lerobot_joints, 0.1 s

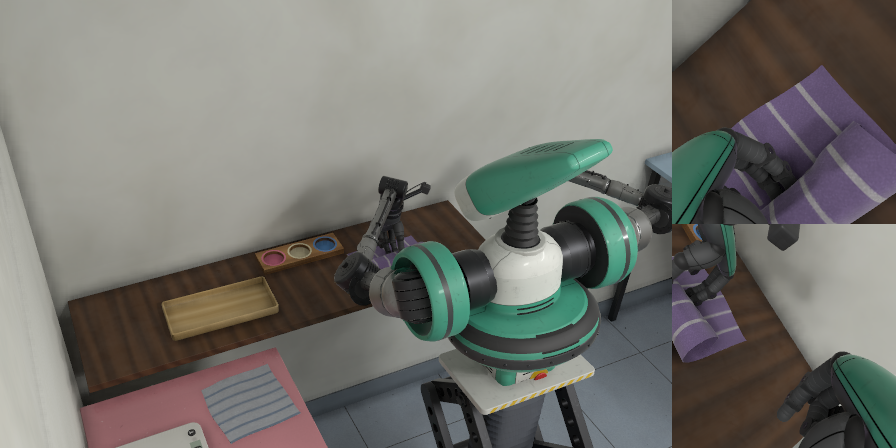R joints 56 72 -51 118 72 -59 12, 487 -230 139, 1 0 -100, 86 52 1, 18, tips 15 24 125, 15 70 126, 7 43 74, -10 40 66, -21 39 60. L joints 60 7 -52 67 41 -98 44, 522 9 31, -54 -1 -84, -84 -2 54, 39, tips 15 -16 125, 24 -70 126, 7 -69 126, -10 -43 56, -22 -42 51. Torso joints 266. Base. Camera -933 825 1403, 73 -32 -61, -39 -92 0
{"right_j1.pos": 55.8, "right_j2.pos": 71.6, "right_j3.pos": -51.2, "right_j4.pos": 117.6, "right_j5.pos": 72.2, "right_j6.pos": -58.9, "right_j7.pos": 12.1, "right_grip.pos": 19, "right_thumb_x.pos": 14.8, "right_thumb_y.pos": 23.7, "right_thumb_z.pos": 124.8, "right_index_x.pos": 15.2, "right_index_y.pos": 69.9, "right_index_z.pos": 125.5, "right_middle_x.pos": 6.6, "right_middle_y.pos": 43.3, "right_middle_z.pos": 73.7, "right_ring_x.pos": -9.9, "right_ring_y.pos": 40.5, "right_ring_z.pos": 66.1, "right_little_x.pos": -21.5, "right_little_y.pos": 38.8, "right_little_z.pos": 59.8, "left_j1.pos": 60.4, "left_j2.pos": 7.0, "left_j3.pos": -52.1, "left_j4.pos": 67.2, "left_j5.pos": 41.5, "left_j6.pos": -97.8, "left_j7.pos": 44.3, "left_grip.pos": 41, "left_thumb_x.pos": 14.6, "left_thumb_y.pos": -15.8, "left_thumb_z.pos": 125.0, "left_index_x.pos": 24.0, "left_index_y.pos": -70.4, "left_index_z.pos": 125.9, "left_middle_x.pos": 6.7, "left_middle_y.pos": -69.4, "left_middle_z.pos": 126.0, "left_ring_x.pos": -9.8, "left_ring_y.pos": -42.9, "left_ring_z.pos": 55.8, "left_little_x.pos": -21.7, "left_little_y.pos": -41.7, "left_little_z.pos": 50.7, "t1.pos": 266.4, "forward.pos": 0.0, "left.pos": 0.0, "turn_left.pos": 0.0}

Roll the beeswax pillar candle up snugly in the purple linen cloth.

{"right_j1.pos": 55.8, "right_j2.pos": 71.6, "right_j3.pos": -51.2, "right_j4.pos": 117.6, "right_j5.pos": 72.2, "right_j6.pos": -58.9, "right_j7.pos": 12.1, "right_grip.pos": 18, "right_thumb_x.pos": 15.1, "right_thumb_y.pos": 24.2, "right_thumb_z.pos": 124.2, "right_index_x.pos": 15.0, "right_index_y.pos": 70.1, "right_index_z.pos": 125.8, "right_middle_x.pos": 6.5, "right_middle_y.pos": 43.1, "right_middle_z.pos": 73.9, "right_ring_x.pos": -9.9, "right_ring_y.pos": 40.5, "right_ring_z.pos": 66.3, "right_little_x.pos": -20.9, "right_little_y.pos": 38.9, "right_little_z.pos": 59.2, "left_j1.pos": 60.4, "left_j2.pos": 7.0, "left_j3.pos": -52.1, "left_j4.pos": 67.2, "left_j5.pos": 41.5, "left_j6.pos": -97.8, "left_j7.pos": 44.3, "left_grip.pos": 41, "left_thumb_x.pos": 14.6, "left_thumb_y.pos": -14.8, "left_thumb_z.pos": 125.0, "left_index_x.pos": 24.0, "left_index_y.pos": -78.4, "left_index_z.pos": 125.9, "left_middle_x.pos": 6.7, "left_middle_y.pos": -78.4, "left_middle_z.pos": 126.0, "left_ring_x.pos": -9.8, "left_ring_y.pos": -40.9, "left_ring_z.pos": 61.8, "left_little_x.pos": -20.7, "left_little_y.pos": -40.7, "left_little_z.pos": 53.7, "t1.pos": 266.4, "forward.pos": 0.0, "left.pos": 0.2, "turn_left.pos": 0.0}
